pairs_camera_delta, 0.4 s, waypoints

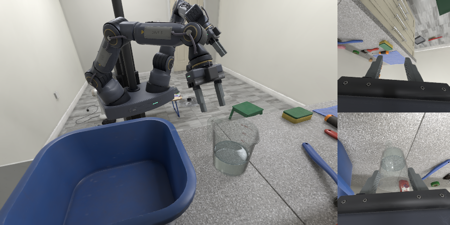R 141 -23 522, 28 96 6, 90 -28 34, 62. L 259 -284 781, 63 78 5, 44 -41 80, 48. Camera 423, -7 -86 -51

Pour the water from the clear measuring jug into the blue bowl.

R: position x=+0 y=+0 z=+0 rotation rx=+0.0 ry=-0.1 rz=+0.0 | L: position x=-1 y=+1 z=-2 rotation rx=+0.2 ry=+0.7 rz=+0.4
